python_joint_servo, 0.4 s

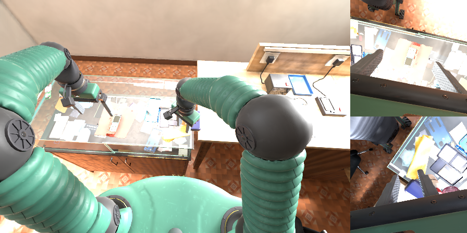R joints -26 26 2 107 -1 46 67, 433 -6 1092, 0 0 -100, 62 78 -1, 41. L joints 19 10 -3 107 1 63 -23, 412 342 1209, 0 0 -100, 0 100 0, 110. Torso joints 781. Base. Head 5 60. Camera 100 7 1752, 50 4 -86, 8 -100 0
right.servo_j([-0.449, 0.460, 0.031, 1.876, -0.021, 0.809, 1.163])
right.gripper.move(0.041)
left.servo_j([0.340, 0.168, -0.056, 1.875, 0.011, 1.099, -0.400])
left.gripper.move(0.110)
torso.move(0.781)
base.move(0.000, 0.000, 0.000)
head.move(0.081, 1.042)

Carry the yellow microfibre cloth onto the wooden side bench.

right.servo_j([-0.489, 0.554, 0.011, 1.870, -0.003, 0.718, 1.464])
right.gripper.move(0.029)
left.servo_j([0.339, 0.168, -0.055, 1.874, 0.011, 1.100, -0.399])
base.move(0.000, 0.000, 0.001)
